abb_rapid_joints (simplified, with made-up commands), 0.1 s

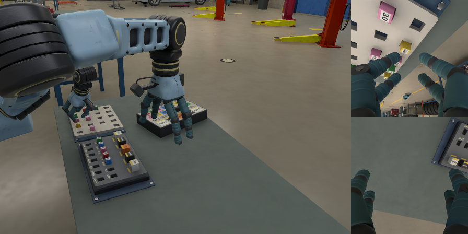R joints 26 121 -18 123 -61 84 110, 332 -397 274, 0 0 -100, 0 100 0, 112, tips 19 -66 131, 19 66 131, -19 66 131, -19 -66 131. L joints 97 35 -119 118 -96 92 -89, 356 201 70, -7 44 -89, -99 -15 1, 26, tips 19 21 131, 19 -21 131, -19 -21 131, -19 22 131. Torso joints 710. Base. Camera -57 -840 599, 61 64 -46, 73 -68 2
T_ROB_R: MoveAbsJ [25.9,121.0,-18.1,123.3,-60.8,83.9,109.8], v10, fine, tool0;
T_ROB_R: g_MoveTo 111.7;
T_ROB_R: Set_thumb [18.6,-65.8,131.2];
T_ROB_R: Set_index [18.6,65.7,131.2];
T_ROB_R: Set_middle [-18.6,65.7,131.2];
T_ROB_R: Set_ring [-18.6,-65.7,131.2];
T_ROB_L: MoveAbsJ [97.1,35.1,-119.0,118.0,-96.0,91.9,-88.7], v10, fine, tool0;
T_ROB_L: g_MoveTo 26.1;
T_ROB_L: Set_thumb [18.5,21.1,130.7];
T_ROB_L: Set_index [18.6,-21.2,130.9];
T_ROB_L: Set_middle [-18.6,-21.4,131.1];
T_ROB_L: Set_ring [-18.6,21.7,130.8];
Set_torso [710.5];
Set_base [0.0,0.0,0.0];

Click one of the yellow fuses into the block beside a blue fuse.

T_ROB_R: MoveAbsJ [25.9,120.9,-18.3,123.4,-61.0,83.7,109.8], v10, fine, tool0;
T_ROB_L: MoveAbsJ [98.3,37.3,-122.9,121.9,-103.5,89.4,-98.5], v200, fine, tool0;
T_ROB_L: g_MoveTo 25.8;
T_ROB_L: Set_thumb [18.5,20.7,130.8];
T_ROB_L: Set_index [18.6,-21.3,130.9];
T_ROB_L: Set_middle [-18.6,-21.7,131.2];
T_ROB_L: Set_ring [-18.6,20.9,131.0];
Set_torso [711.8];
Set_base [0.1,-0.1,0.0];
